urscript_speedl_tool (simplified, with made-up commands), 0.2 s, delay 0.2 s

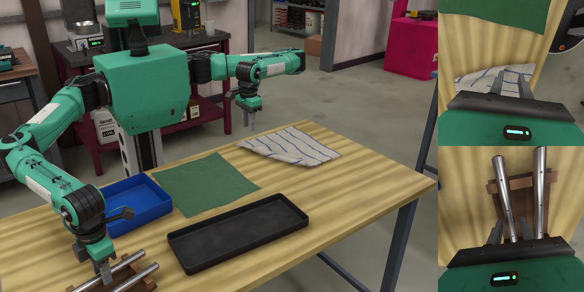R -312 693 650, 1 100 0, 68 -1 -73, 38. L 86 612 1281, 1 100 -1, -50 2 86, 32. Base. Camera 736, -2 48 88, 100 4 0

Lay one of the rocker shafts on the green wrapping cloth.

right: speedl(in_tool([0.002, 0.000, 0.004, 0.00, 0.00, 0.00]), a=5)
right: rq_move(255)
left: speedl(in_tool([0.000, 0.000, 0.000, 0.00, 0.00, 0.00]), a=5)
left: rq_move(181)
set_base([0.000, 0.000, 0.00])
